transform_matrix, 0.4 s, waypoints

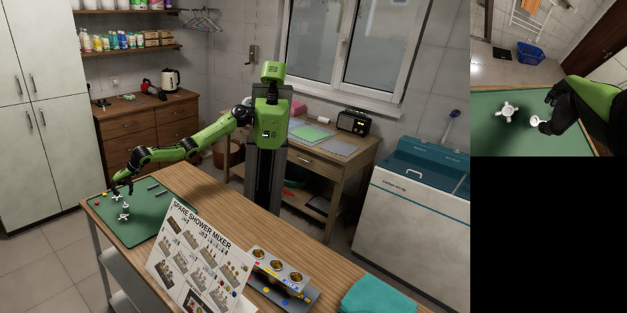R 527 -670 930, -1 0 -100, 11 -99 0, 42, tips 15 18 124, 23 75 125, 6 76 125, -10 40 66. Base. Camera 1662 -65 1775, -88 -7 -47, -9 99 3
matrix: 0.994 0.112 -0.006 0.527 0.112 -0.994 0.004 -0.670 -0.006 -0.005 -1.000 0.930; gripper: 0.042; thumb: 0.015 0.018 0.124; index: 0.023 0.075 0.125; middle: 0.006 0.076 0.125; ring: -0.010 0.040 0.066
base: 0.000 0.000 0.000

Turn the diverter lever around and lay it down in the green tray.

matrix: 0.994 0.114 0.003 0.528 0.114 -0.994 -0.004 -0.671 0.003 0.004 -1.000 0.854; thumb: 0.015 0.018 0.125; index: 0.023 0.076 0.126; ring: -0.010 0.041 0.066
